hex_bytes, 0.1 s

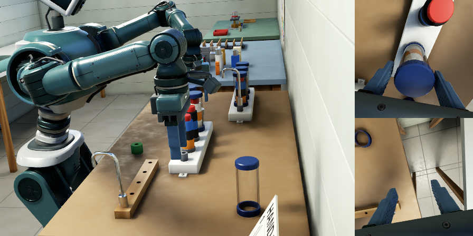R -24 351 912, 2 100 0, -18 0 -98, 58. L 27 434 1587, 0 100 2, -100 0 7, 68. Base. Camera 588, -2 30 95, 100 8 0

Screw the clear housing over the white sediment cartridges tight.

80080080080080080077F80080180080F80056761E800800800
